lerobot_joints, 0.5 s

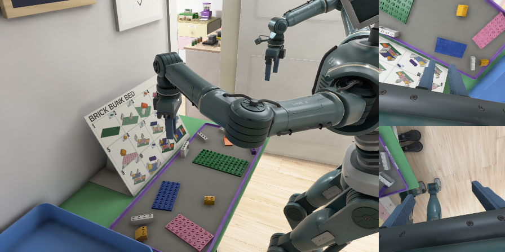R joints -29 129 30 120 118 -69 44, 380 -276 229, 0 0 -100, 0 -100 0, 110. L joints 97 61 -88 88 -86 99 -132, 490 369 226, 0 -1 -100, -35 94 0, 26. Torso joints 391. Base. Camera 54 998 675, 45 -75 -49, -86 -51 -1
{"right_j1.pos": -29.4, "right_j2.pos": 129.3, "right_j3.pos": 29.6, "right_j4.pos": 119.7, "right_j5.pos": 117.7, "right_j6.pos": -69.2, "right_j7.pos": 44.4, "right_grip.pos": 100, "left_j1.pos": 97.2, "left_j2.pos": 60.5, "left_j3.pos": -87.7, "left_j4.pos": 87.7, "left_j5.pos": -86.5, "left_j6.pos": 98.7, "left_j7.pos": -132.3, "left_grip.pos": 23, "t1.pos": 390.6, "forward.pos": 0.0, "left.pos": 0.0, "turn_left.pos": 0.0}

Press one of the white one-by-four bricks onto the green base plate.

{"right_j1.pos": -29.4, "right_j2.pos": 129.4, "right_j3.pos": 29.6, "right_j4.pos": 119.6, "right_j5.pos": 117.7, "right_j6.pos": -69.2, "right_j7.pos": 44.4, "right_grip.pos": 100, "left_j1.pos": 90.6, "left_j2.pos": 66.2, "left_j3.pos": -88.7, "left_j4.pos": 75.5, "left_j5.pos": -90.0, "left_j6.pos": 91.9, "left_j7.pos": -138.1, "left_grip.pos": 23, "t1.pos": 390.6, "forward.pos": -0.1, "left.pos": 0.1, "turn_left.pos": 0.0}
